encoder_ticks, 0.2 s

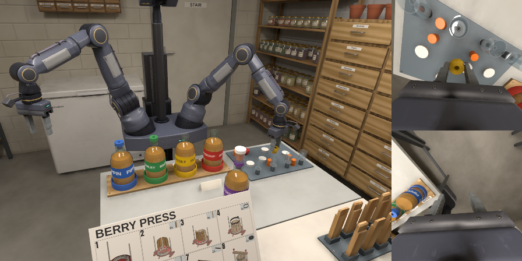R joints -18 9 -75 91 -3 70 -25, 280 -540 1032, 0 0 -100, -49 -87 0, 60. L joints 21 34 -27 93 -1 43 -22, 395 503 831, 0 0 -100, 34 -94 0, 37. Torso joints 492. Base. Camera 1269 -270 1447, -84 32 -43, 34 94 2
1844,2153,1194,3082,2019,2845,1758,60,2287,2432,1745,3103,2041,2533,1803,37,492,0,0,2048

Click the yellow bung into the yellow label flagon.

1845,2153,1194,3082,2020,2846,1758,60,2194,2361,1718,3179,2000,2544,1846,27,492,0,0,2048
